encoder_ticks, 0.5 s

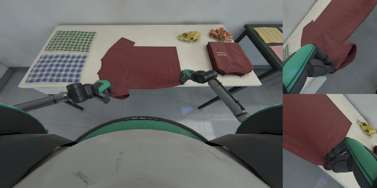R joints -2 43 -15 103 31 -50 14, 448 -287 833, 0 0 -100, 99 17 0, 0, tips 14 41 125, 22 52 126, 4 53 126, -13 47 122, -28 49 109. L joints 12 75 -53 136 17 -50 56, 318 189 897, 0 1 -100, -95 33 1, 0, tips 13 -43 125, 22 -51 126, 1 -51 126, -12 -47 122, -27 -49 109. Torso joints 368. Base. Head 0 63. Camera 73 0 1404, 43 0 -90, 0 -100 0
2027,2532,1875,3221,2404,1477,2202,0,14,41,125,22,52,126,4,53,126,-13,47,122,-28,49,109,2183,2898,1447,3596,2240,1476,2690,0,13,-43,125,22,-51,126,1,-51,126,-12,-47,122,-27,-49,109,368,0,0,2048,2048,2765

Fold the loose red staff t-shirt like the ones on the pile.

2033,2538,1879,3229,2412,1465,2202,0,20,78,105,18,29,115,5,42,120,-13,48,122,-28,50,109,2214,2881,1458,3580,2287,1460,2660,0,20,-81,106,19,-28,115,5,-40,120,-12,-47,122,-28,-50,109,368,0,0,2048,2047,2764
